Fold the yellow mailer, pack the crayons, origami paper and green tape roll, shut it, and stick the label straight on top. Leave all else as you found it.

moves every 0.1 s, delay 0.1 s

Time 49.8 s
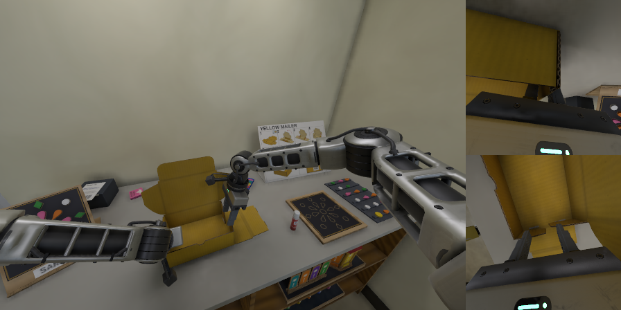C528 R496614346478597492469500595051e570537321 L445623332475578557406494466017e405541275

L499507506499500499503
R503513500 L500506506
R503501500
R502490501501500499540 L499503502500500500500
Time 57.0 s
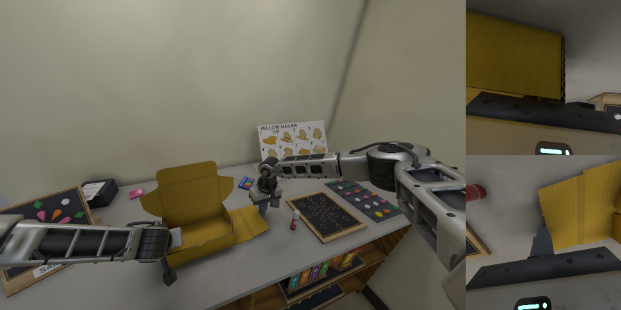C528 R529624361494600502406495467000e583542316 L445626333478580555406497466017e404543274

R480481494497500508500
R474486492497500507500
R470494490498500505500
R470503490499500503500
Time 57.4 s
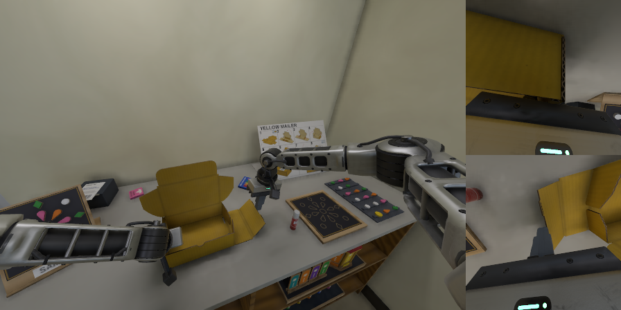C528 R522616358485599498407485467000e583540316 L445626333478580555406497466017e404543274

R475508492
R485516496
R498527501
R505530503
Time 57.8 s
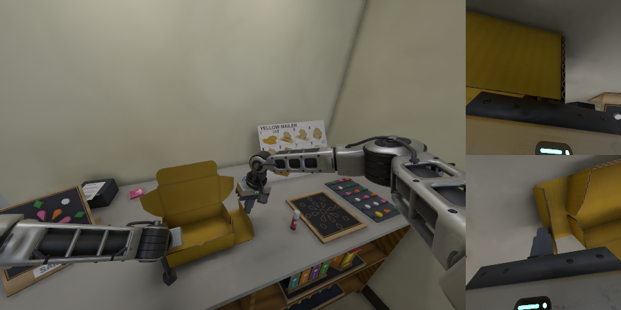C528 R514620355483599498407483468000e579543318 L446626333478580555406497466017e404543274

R503525502
R498516500
R495509499
R494502498498500504500
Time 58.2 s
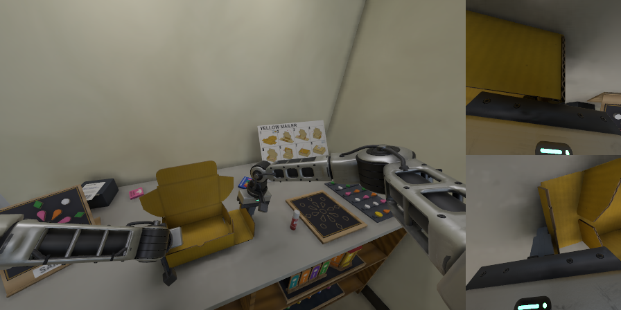C528 R515627356483599498407484468000e578546318 L445626333478580555406497466017e404543274

R493494498497500511500
R492487497496500516500
R489483497494500518500
R487484496493499519500
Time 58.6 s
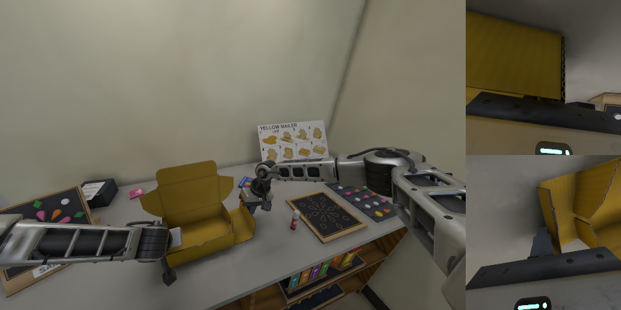C528 R514624355468595495410468469000e584547315 L445626333478580555406497466017e404543274

R485485495493499519500
R483485494494500519500e508507495
R481486494494500520500
R484491495495500516540
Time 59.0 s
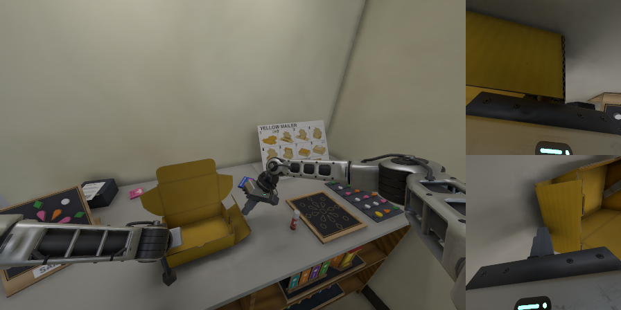C528 R510617354445582487422443473000e589551312 L445626333478580555406497466017e404543274

R491498498498500508540
R495501499499500502540
R498501501500500500522
hold
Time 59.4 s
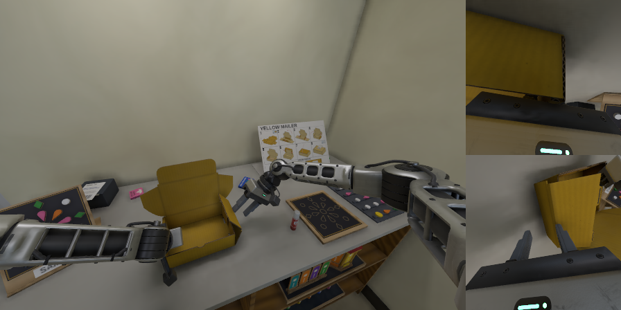C528 R507615352436575485429435475059e589552311 L445626333478580555406497466017e404543274

hold
R491501498501502501500
R476500493505506503500
R470499490509509503500
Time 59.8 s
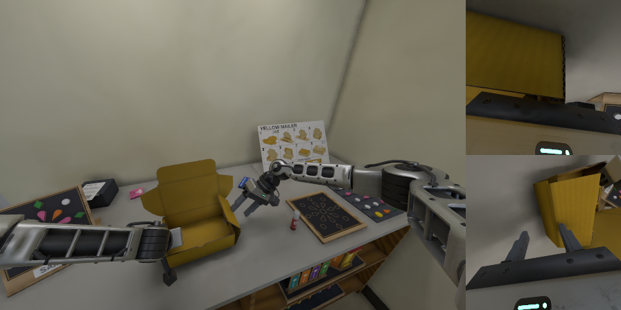C528 R504615352435575488429434475060e589552311 L445626333478580555406497466017e404543274

R474497492511509500500
R478497493512508496497
R483499496513507493500e490475509
R488501498513506490496e486477510
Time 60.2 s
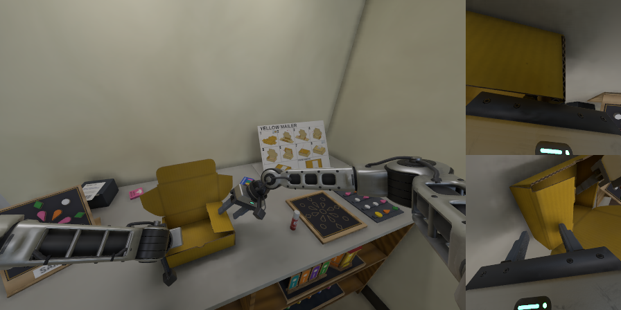C528 R494613348436576510424440473057e588545313 L445626333478580555406497466017e404543274

R493504501513506488500
R497508503513505487495
R500510504512504486500
R500512504512503486494
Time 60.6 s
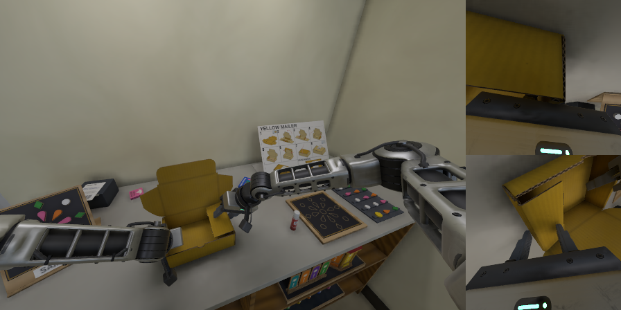C528 R491615348451582529414460469048e582542317 L445626333478580555406497466017e404543274

R501514504512502486500
R500515504512502486490
R502515504512502485493
R501514503511501487490
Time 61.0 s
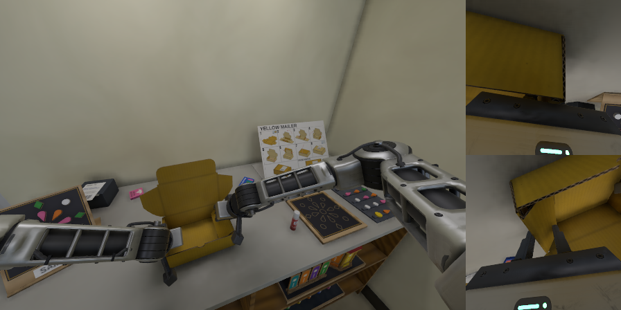C528 R492619349471583547407485467034e572544320 L445626333478580555406497466017e404543274

R505512505510500488500
R508508506509500491481
R508506505506500494500
R508507505503501496492
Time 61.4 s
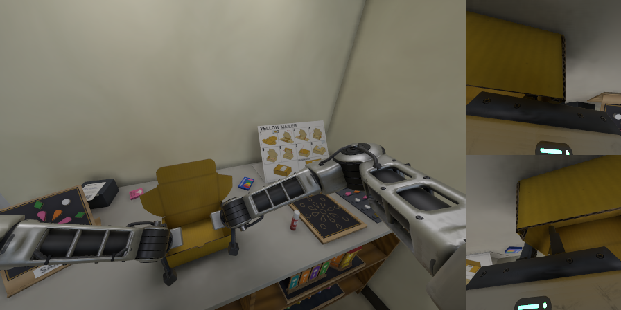C528 R493622350482579558406504466021e568546321 L445626333478580555406497466017e404543274

hold
hold
R505505504500502498491
R505504504500502498491
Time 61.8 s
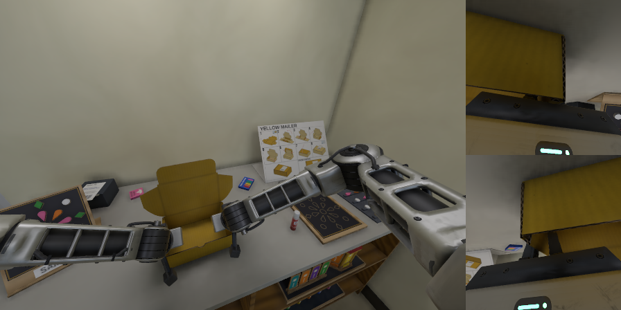C528 R494622350483578560406505466015e568546321 L446626333478580555406497466017e404543274

hold
R504503504501501497503
hold
hold
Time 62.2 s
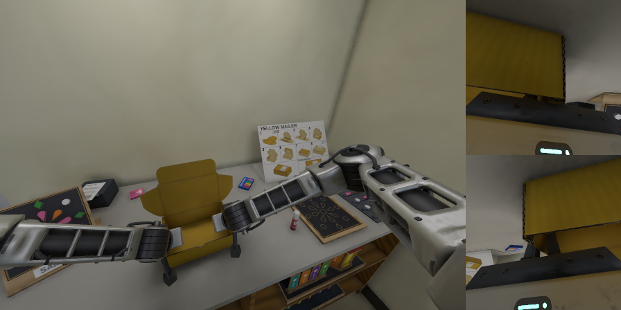C528 R495622350483578560406506466018e568546321 L445626333478580555406497466017e404543274

R500501501500500500500 L500501501500500500500
hold
R501501502
L499502501
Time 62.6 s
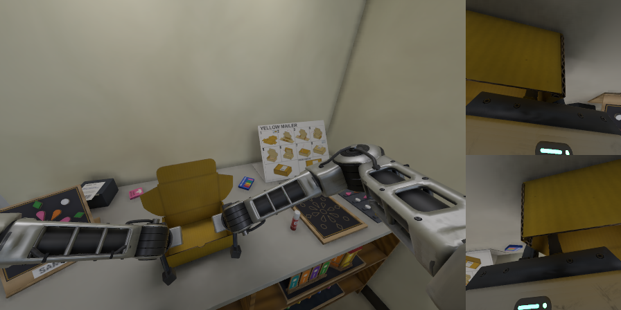C528 R495622350482578560406505465017e568546320 L446626332479581554406497467017e404543273

hold
R501501501500500500497
R503502501500500499500 L499507500
R506503502500501498497 L499512500
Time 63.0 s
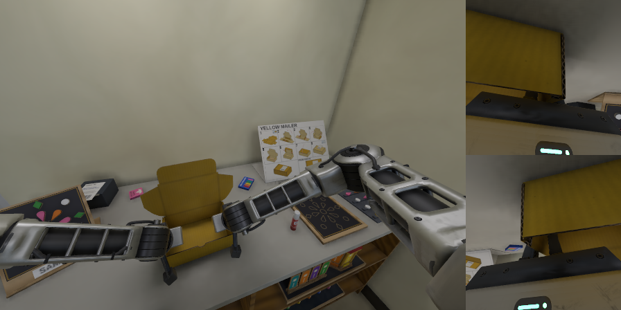C528 R495622350482578560406505465016e568546320 L446626333478581555406497466017e404543274

R507505503500501498497 L499513500
R508506504500501498497
R509509505500501498497
R508512504500501497497
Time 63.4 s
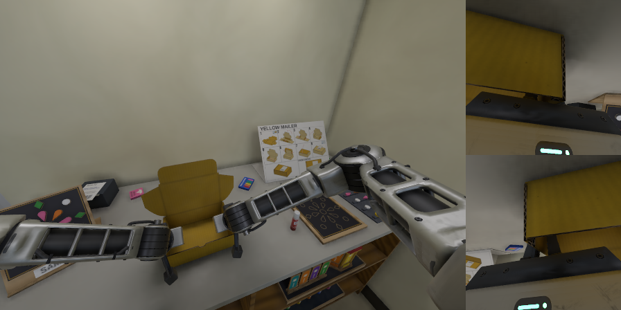C528 R496623351483578560407506465014e569547320 L446626333479581554406498467017e404544274

R509515504500502496500
R509517504500502495497
R510519504501502494500
R511522505501502494497
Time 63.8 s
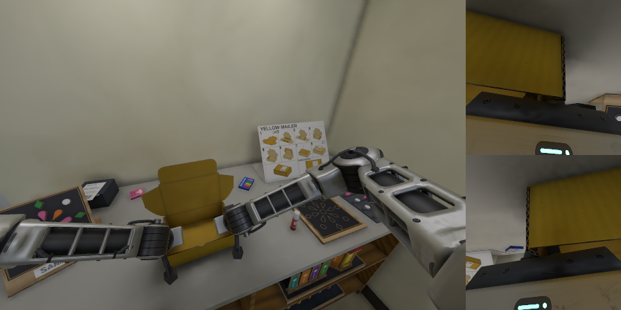C528 R496625351484578560407508464013e568548321 L446627334479582554406498467017e404544275

R510522504500502497500
R508523504499502500500
R507522503499502501500
R506521504500501502500
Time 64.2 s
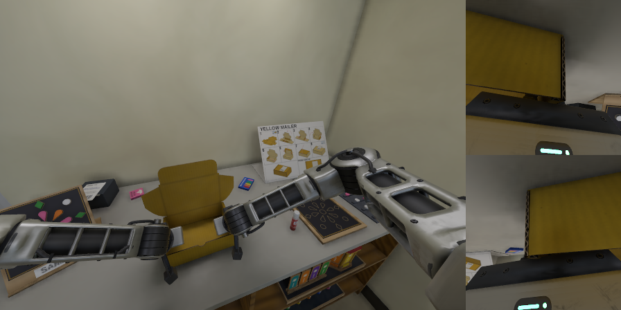C528 R496626351484580558407507465012e568548321 L446627334479581554406498466017e404544275

R505521504501501501497
hold
hold
R503509502503500501500 L498505500503499502497
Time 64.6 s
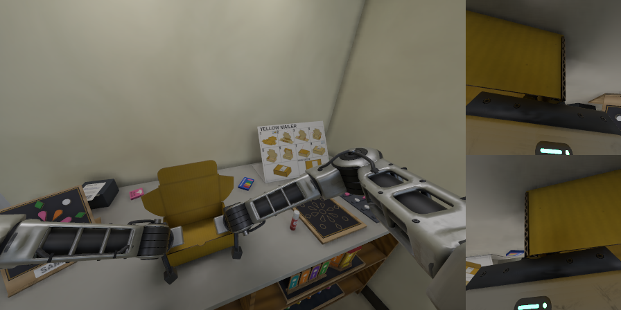C528 R496626351483580557406504466011e568548321 L446627334479582554406498466017e404544275

R500499501 L498499500505499503500
R499497500503500501500 L499499500505500503497
R499497501503500501497 L499500500
L500502500502500501497
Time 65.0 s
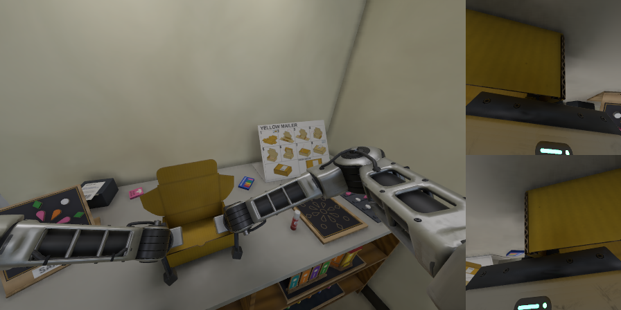C528 R496625349482580557406504466010e569547320 L446625333477579556406497466012e404543274

R500500501 L500502500
R501498498 L501501497
R503497494 L503499493501500501497
R503498491 L503499490e501497501
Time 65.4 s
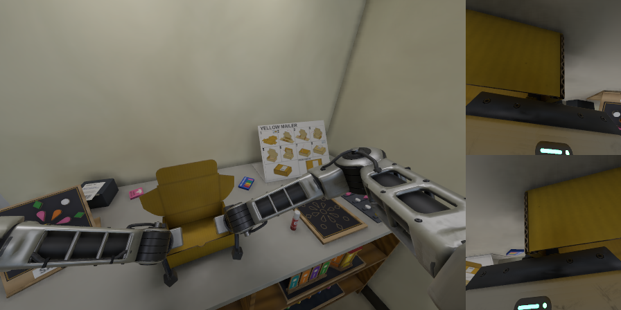C528 R496625349482580558406503466010e570547319 L446625332477579557406497465011e404544273

R503499490 L503500490
R504501490 L503502491
R504503491 L503503492
L502503494
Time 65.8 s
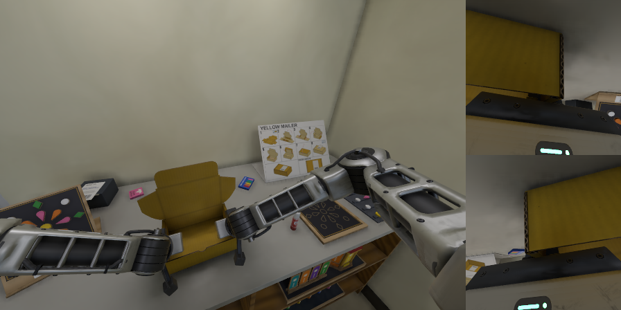C528 R498624345482579558406503466009e572548319 L448625328477578558406498466010e404543273

hold
R500501500
hold
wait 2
R500499502499500498530 L500502498498499501530
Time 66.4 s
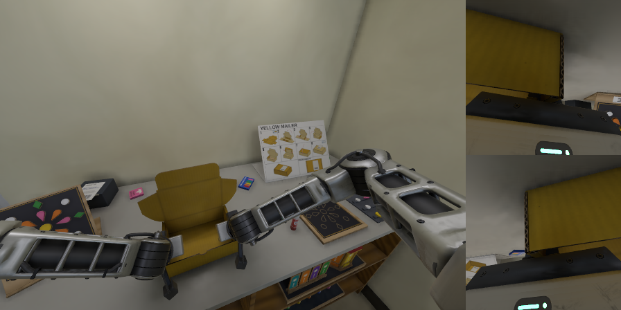C528 R498625344481579558406503466010e572548319 L448625327477579558406498466010e403543273

R500496502497499498500 L500499496496499500500
R502482495492500498500 L503484492493499497500
R505468487487501498500 L506468486490500493500
R508458481486500497500e513466497 L507457480488500493500e486466488
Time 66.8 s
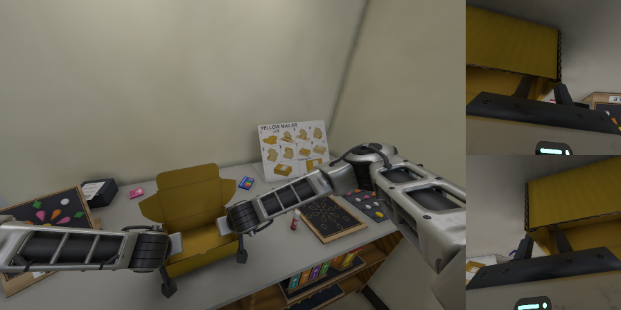C528 R499617342483586549406501465040e574542319 L449618323481585549406499465040e401538271

R513457479486500496540 L504456476487500494540e487465486
R522462485484500494540 L494462474484499494540e484471481
R528471492483500493521 L485471475482500494521
R520483497488500495500 L487483485488500495500
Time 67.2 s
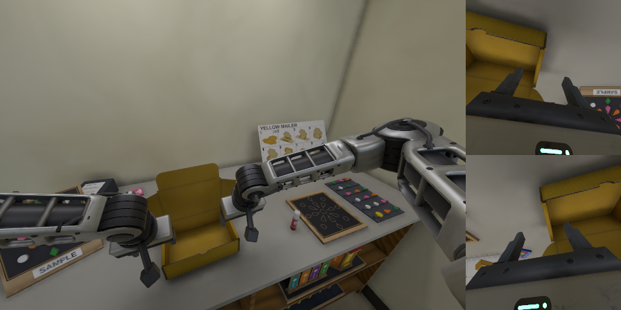C528 R507601335490595528406500465087e582530315 L447602312489595529406500465090e394526263

hold
hold
L500501500
hold
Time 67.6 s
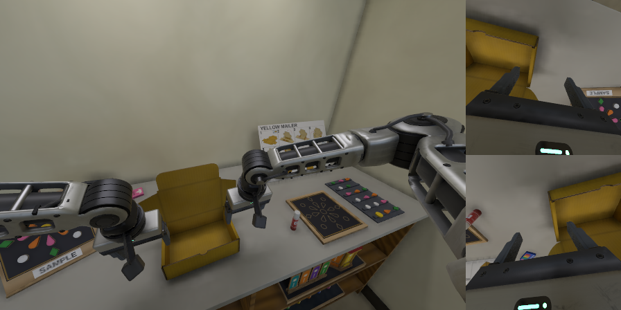C528 R509600335491597524406500465090e583529315 L446601311491596525406500465090e392525261

hold
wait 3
R500500498 L500500499
L499499499
hold
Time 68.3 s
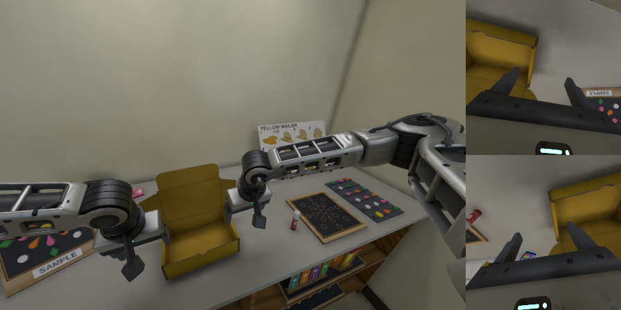C528 R509600334492597524406500465090e583529315 L446601311491596525406500465090e392525261

hold
hold
B500500505
B500500516
B500500532
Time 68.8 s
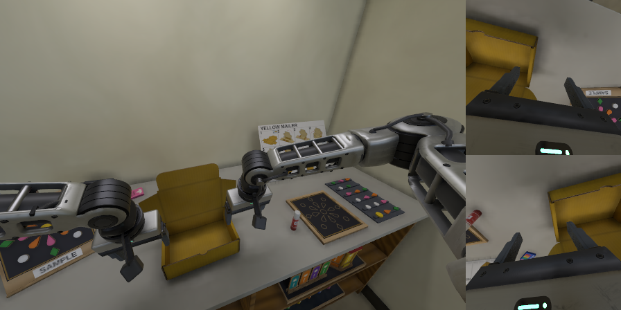C528 R509600334491597524406500465090e582529315 L445601311491596525406500465090e391525260

R499500499 L499501499 B500500547
R498500499 B500500559
B500500567
B500500570
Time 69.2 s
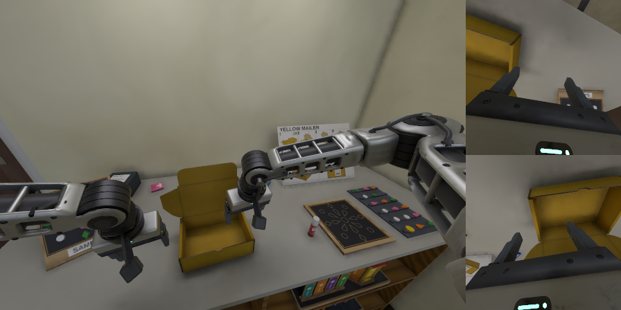C528 R509600334492597524406500465090e580529317 L445601310491596525406500465090e391525258

B500500570
B500500565
B500500557
B500500545
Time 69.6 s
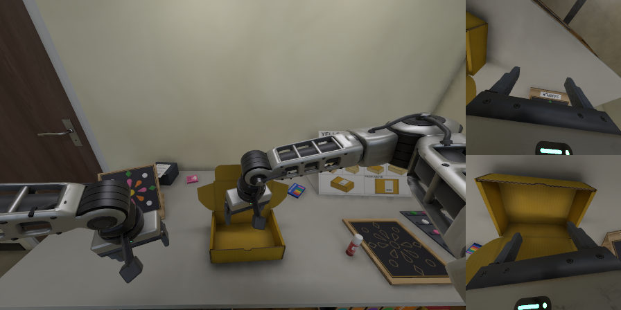C528 R509600334492597524406501465090e581529316 L445601310491596525406500465090e391525259

B500500531
R501500500 B500500514
R502500500 L501500501
hold
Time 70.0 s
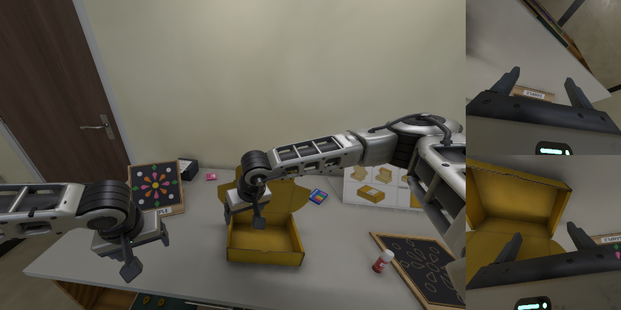C528 R509600334492597524406501465090e583529315 L445601310491596525406500465090e392525261

hold
hold
R521482499500500500511
R543464497
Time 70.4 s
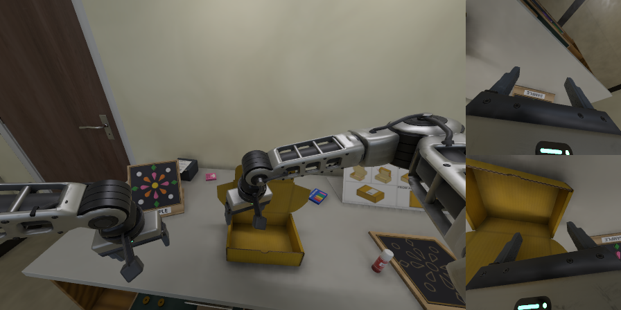C528 R510600334492597524406501465090e587528313 L445601311491596525406500465090e392525261

R556460498
R558465500
R560469502
R562473504500502499500
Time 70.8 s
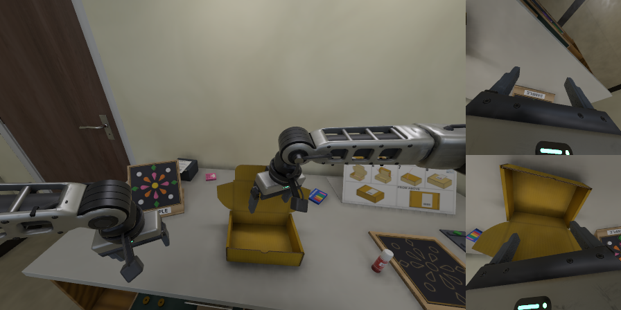C528 R533583334491597524406500465101e609529295 L445601311491596525406500465090e392526261

R564477507501510499500
R565480511501519499500
R565485514502523499500
R565491518502525499500
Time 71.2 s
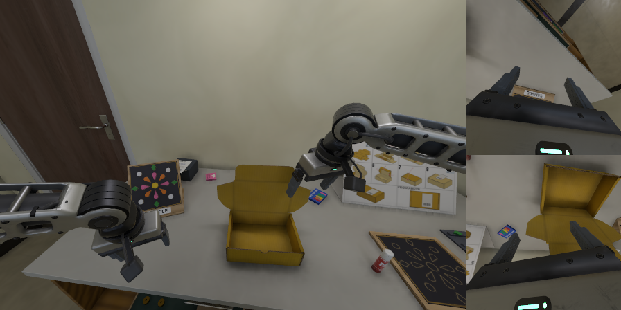C528 R560574337496596527402501482101e620536279 L445601311491596525406500465090e392525261

R564498523502525499500
R561506529503525498500
R555516535503525498500
R547526540503524499500
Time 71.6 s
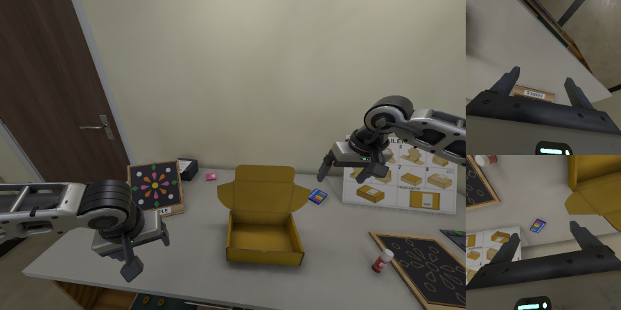C528 R586574347507595530402502518101e622539274 L445601311491596525406500465090e392525261

R534536544502524499500
R522543547503525499500e484489534 Le501500500
R510548548503525498500
R502548547504524498500
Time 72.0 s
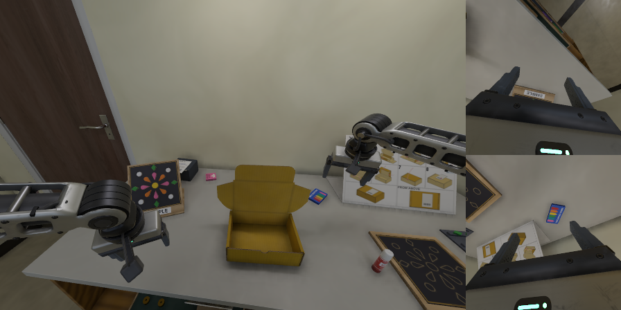C528 R599590366519594528414502552101e616535287 L445601311491596525406500465090e392525261

R492552544503524499500
R488549540503523499500
R490532525502514499500
R495512509502505500500
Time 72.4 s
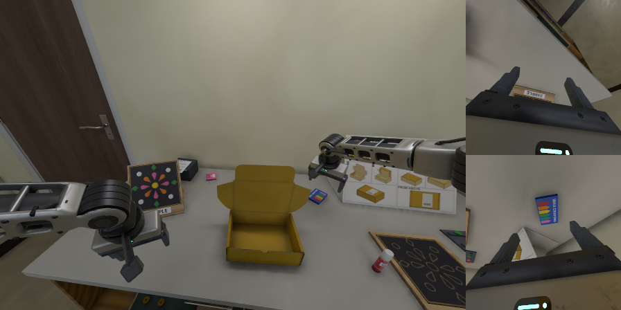C528 R596610383529593523436501577101e600537305 L445601311491596525406500465090e392525261

R499501501
hold
hold
hold
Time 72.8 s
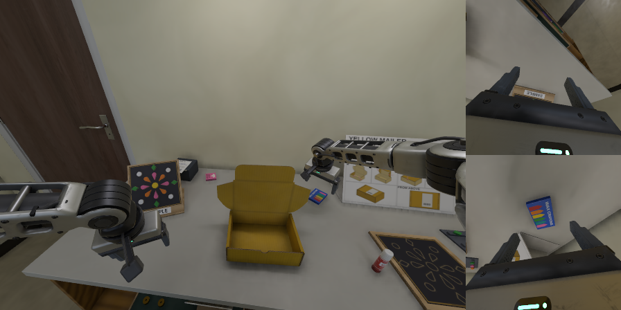C528 R596611384529593524437500578101e600537305 L445601311491596525406500465090e392525261

R503512502500499500485e498510502 Le499504498
R505523505
R506528506
R505525506500499500500
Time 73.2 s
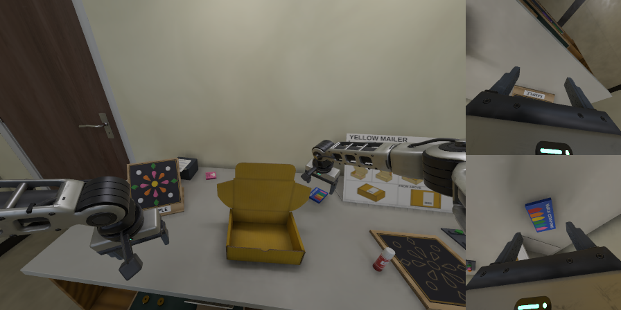C528 R597615385529593524437500577086e597540307 L446599311491596525406500465090e392524261

R504525502
R501521501
R500512500
hold
